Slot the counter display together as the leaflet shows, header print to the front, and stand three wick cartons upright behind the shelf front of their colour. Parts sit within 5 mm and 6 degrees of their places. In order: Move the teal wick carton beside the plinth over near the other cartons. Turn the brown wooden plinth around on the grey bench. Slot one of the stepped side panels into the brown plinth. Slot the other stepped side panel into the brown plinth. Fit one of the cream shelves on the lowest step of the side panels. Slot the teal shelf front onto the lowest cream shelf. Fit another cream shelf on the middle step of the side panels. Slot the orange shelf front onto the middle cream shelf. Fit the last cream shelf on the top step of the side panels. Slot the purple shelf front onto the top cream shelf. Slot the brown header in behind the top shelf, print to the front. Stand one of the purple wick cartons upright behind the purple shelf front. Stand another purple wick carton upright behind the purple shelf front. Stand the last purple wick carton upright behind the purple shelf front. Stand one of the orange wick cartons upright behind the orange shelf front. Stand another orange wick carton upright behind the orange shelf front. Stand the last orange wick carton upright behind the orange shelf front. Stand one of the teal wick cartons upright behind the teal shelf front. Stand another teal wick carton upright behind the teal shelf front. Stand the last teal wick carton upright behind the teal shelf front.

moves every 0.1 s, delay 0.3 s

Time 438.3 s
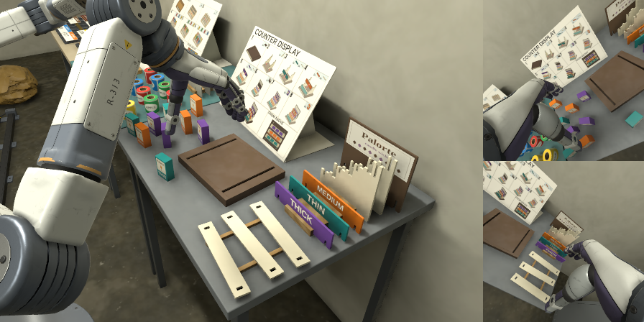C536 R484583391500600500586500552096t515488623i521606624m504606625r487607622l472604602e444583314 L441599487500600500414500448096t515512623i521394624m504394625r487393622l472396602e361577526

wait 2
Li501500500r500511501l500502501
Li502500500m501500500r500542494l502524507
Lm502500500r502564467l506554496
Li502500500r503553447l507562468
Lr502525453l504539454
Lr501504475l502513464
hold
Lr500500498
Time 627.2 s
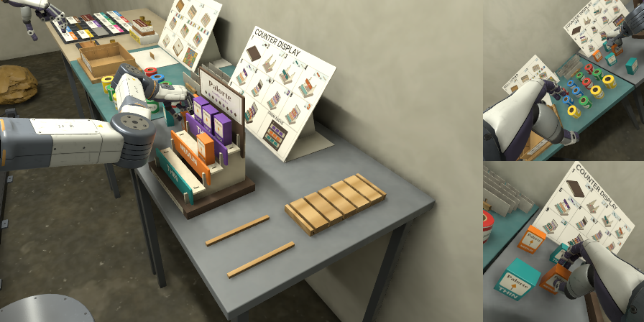C536 R455652518529595512587469538027t515527624i523570625m506568625r490540566l478539560e440614422 L345599558516598506408518464076t515499625i524408625m506408625r490460566l479461559e243583520

R500500500i500496501m500501500
Ri500496500
Ri500493500
Rt500506499i500498499m500497499
R500500500t501511498i500497499m500495499r500501498l501500498
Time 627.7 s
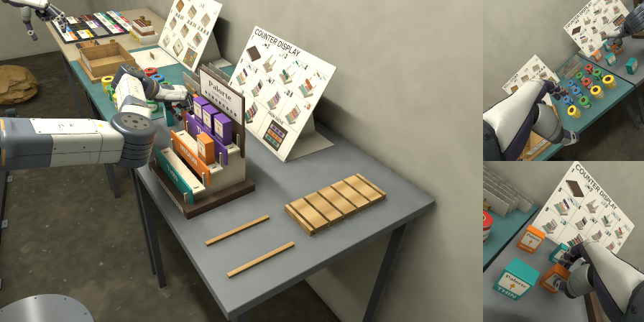C536 R455652518529595513587469538025t515526625i524566626m506566626r490540566l478539560e441614421 L345599558517598506408518464076t515499625i524408625m506408625r490460566l479461559e243583520

R500497500t501515497i499496498m500493498r500500497
R500493500t501512497i499494498l501500497
R500487500t501512497i499493498m499494498r500500497
R500483500r500500497l501500498
R500484500l500500498
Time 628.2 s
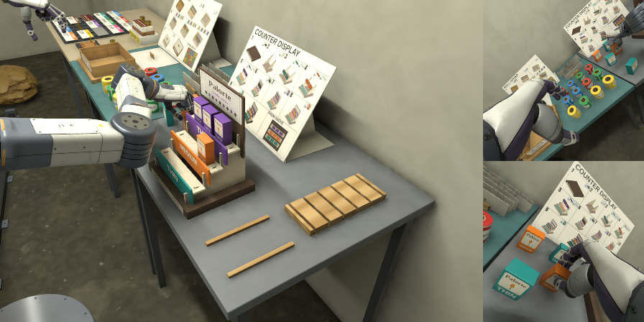C536 R455651518528595512587469538021t515529624i524564626m507564625r490540564l479539558e441614421 L345599558517598506408518464076t515499625i524408625m506408625r490460566l479461559e243583520

R500489500r500500497l500500498
R500494500
Rr500500497l500501498
hold
hold
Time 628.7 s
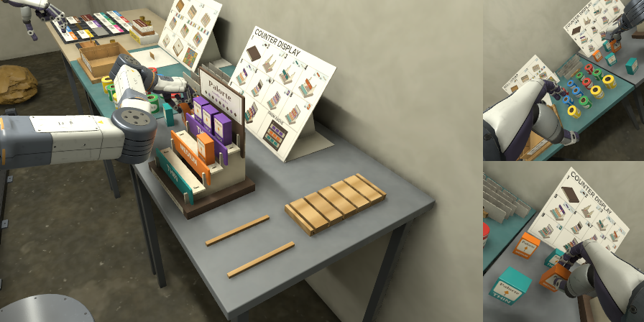C536 R455645518528595513587469538020t515529625i524564625m506564625r491540560l479540555e442611422 L345599558517598506408518464076t515499625i524408625m506408625r490460566l479461559e243583520

R500497496r499501498l500501498
R499493489
R497486479
R496479470r500502499l500501499e516492479
R496474463e518490474
R495471458e518489472
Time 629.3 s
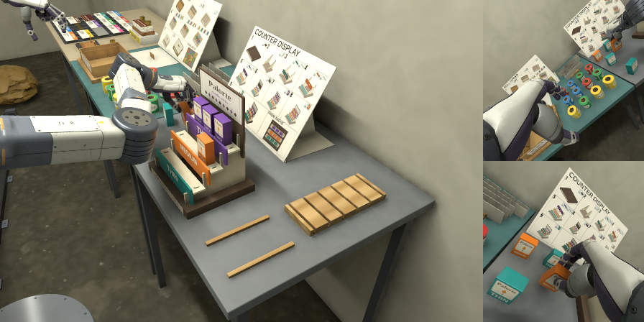C536 R455643516529595513587469538020t515529625i524564625m506564625r490541557l478541552e443611420 L345599558517598506408518464076t515499625i524408625m506408625r490460566l479461559e243583520

R495470456
R495470456
R495470455
R496470455
R501472454499499500500e513487465
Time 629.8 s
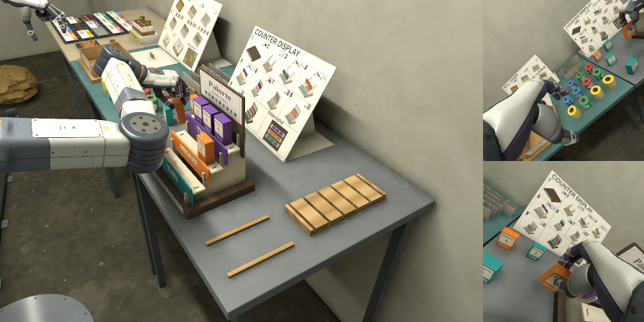C536 R453632500529595513587468538020t515529625i524564625m506564625r490542556l478542551e451607407 L345599558517598506408518464076t515499625i524408625m506408625r490460566l479461559e243583520

R508476453499498500500e512488458
R516482453499496500500e510489449
R522487454499494500500e507492440
R527492454499493499500e502491434
R529496457499492499500e497492431
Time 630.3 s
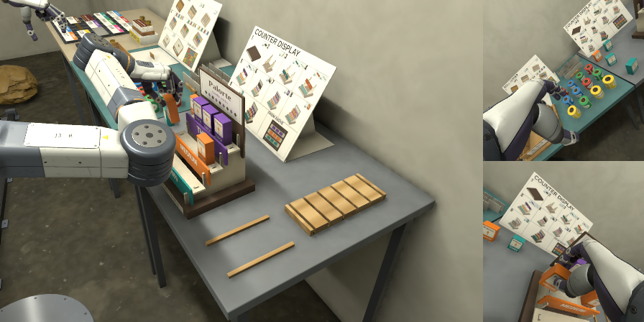C536 R453616475529595513586468539020t515529625i524564625m506564625r490543556l478542551e458601390 L345599558517598506408518464076t515499625i524408625m506408625r490460566l479461559e243583520

R525508469499493499500e493498444
R519519483499494500500e492503462
R512522494499496500500e495504477
R506517500
R502509501
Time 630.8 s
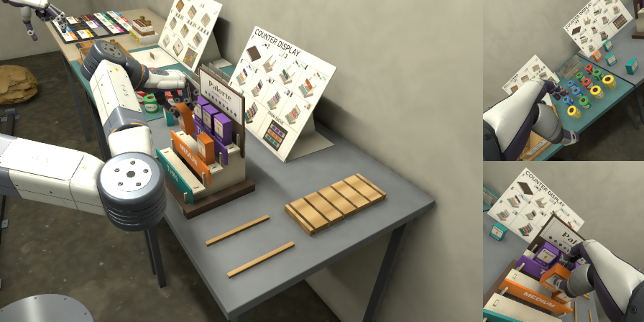C536 R465614454529595515581468549020t515529625i524564625m506564625r490543556l478542551e459598358 L345599558517598506408518464076t515499625i524408625m506408625r490460566l479461559e243583520

R500503501
hold
hold
hold
R501504502
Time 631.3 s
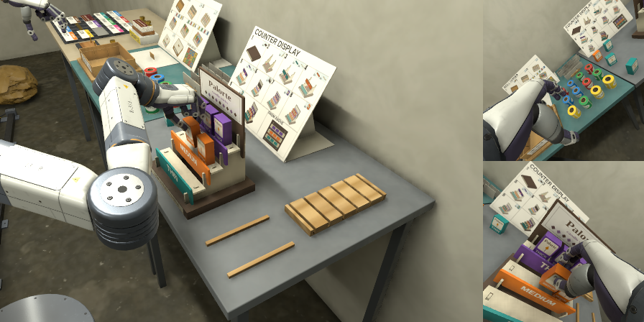C536 R469621453528595515579468552020t515529625i524564625m506564625r490543556l478542551e457600353 L345599558517598506408518464076t515499625i524408625m506408625r490460566l479461559e243584520

R502508502
R502512502
R501513501
R500511500
R500507500
R500504500
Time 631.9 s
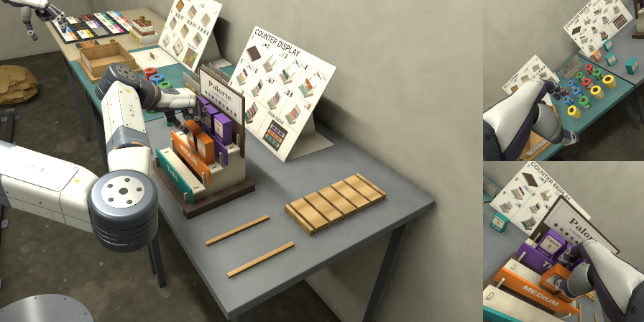C536 R469624453528595515579468552020t515529625i524564625m506564625r490543556l478542551e457601353 L345599558517598506408518464076t515499625i524408625m506408625r490460566l479461559e243584520

hold
hold
Rt501506498i499497499m500497499
Rt500499500i500499500m500499500
Rt500498500i500502500m500502500
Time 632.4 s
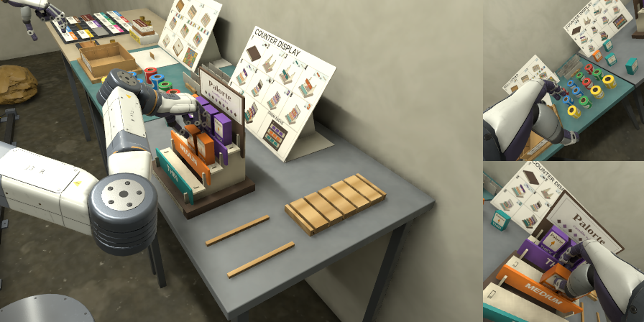C536 R469627454528595515579468552020t515529625i524564625m506564625r490543556l478542551e457602353 L345599558517598506408518464076t515499625i524408625m506408625r490460566l479461559e243583520

Rt500497500i500504500m500504500
hold
Ri500502500
R500496500
R500489500
R495481504
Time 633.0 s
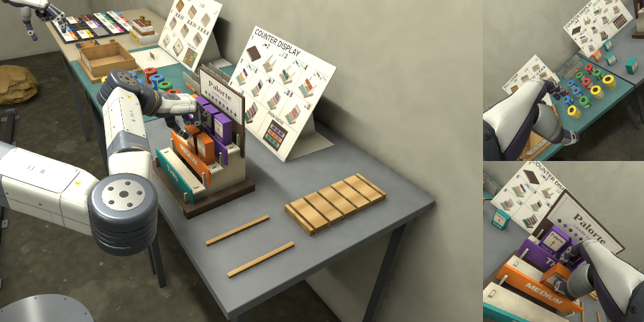C536 R469627454528595515579468552027t515526624i524567625m506567625r490543556l478542551e457602353 L345599558517598506408518464076t515499625i524408625m506408625r490460566l479461559e243584520

R484475512r500499502l500499502
R474476524t500496500i500504500m500504500r500497503l500499503
R468482535501500500500r500498506l501497504e507498553
R471492545t500497500r500499504l500499504e504501560
R483504551r500500503l500500503e499503559
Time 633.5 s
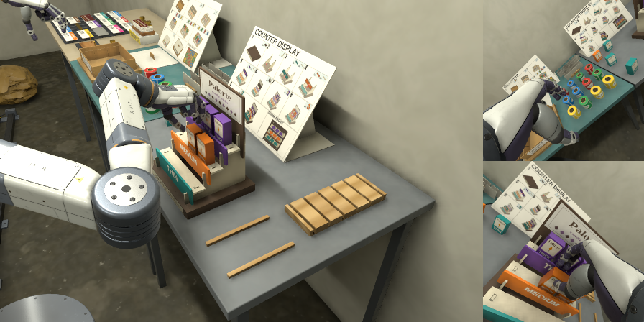C536 R468622454528595515579468552028t515525624i524568625m506568625r490543556l478542551e458601357 L345599558516598506408518464076t515499625i524408625m506408625r490460566l479461559e243584520

R494513555500500501500r500500502l500500503
R500517556r500500502
R502519556r500500502
R502519556r500500502l501500501
R503519556r500500502l501500501
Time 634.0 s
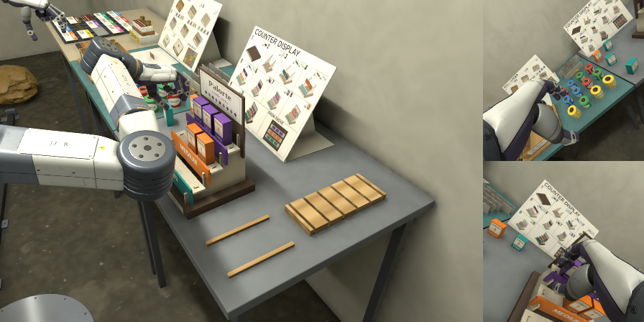C536 R456618478528595516579468552035t515522624i524572625m506572625r490540562l478540557e459602384 L345599558516598506408518464076t515499625i524408625m506408625r490460566l479461559e243583520

R503520556r500500502e483503542
R504521555501500500500l500499501
R505521555
R505522554
R506523554
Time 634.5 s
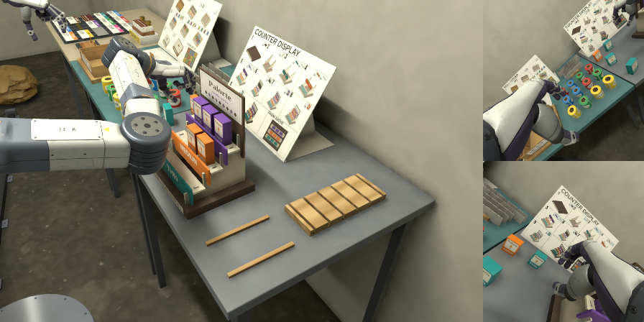C536 R457628506527595516580469552035t515522624i524572625m506572625r490540565l479540559e452605408 L345599558516598506408518464076t515499625i524408625m506408625r490460566l479461559e243583520

R506522553
R506521550501499500500e464493541
R505517541e467487536
R504511528501500500500e474486526
R503506515e484490515
